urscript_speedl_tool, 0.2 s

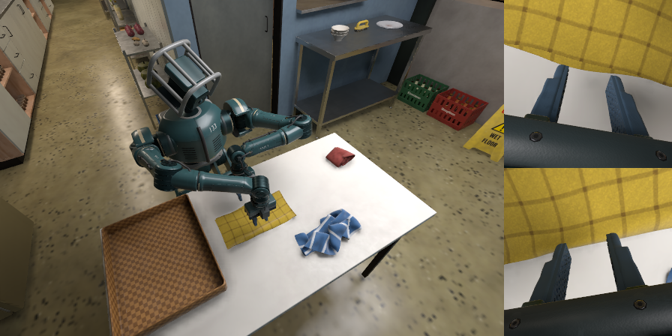R 2 833 506, -1 100 0, 89 1 45, 38. L -60 832 628, 12 97 -22, -88 0 -47, 40. Base. Camera 1700, -3 72 69, 100 4 0

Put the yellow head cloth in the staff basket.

speedl(in_tool([-0.005, 0.013, 0.107, 0.00, 0.00, -0.02]), a=5) # right
rq_move(168) # right
speedl(in_tool([-0.004, -0.026, 0.108, 0.00, 0.00, 0.07]), a=5) # left
rq_move(163) # left
set_base([0.000, 0.000, 0.00])
